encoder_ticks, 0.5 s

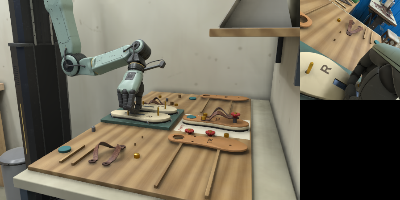R joints -16 6 102 -38 -102 80, 547 9 43, 6 2 -100, 29 -96 0, 0, tips 22 48 128, 25 63 131, 8 52 85, -13 48 75. Torso joints 724. Base. Camera 1212 -689 343, -63 74 -25, 76 65 0
1863,2118,3214,1617,891,2959,0,22,48,128,25,63,131,8,52,85,-13,48,75,724,0,0,2048

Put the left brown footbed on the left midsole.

1896,2209,3167,1625,913,2930,3,22,40,128,24,73,131,8,52,90,-14,48,80,724,0,0,2048
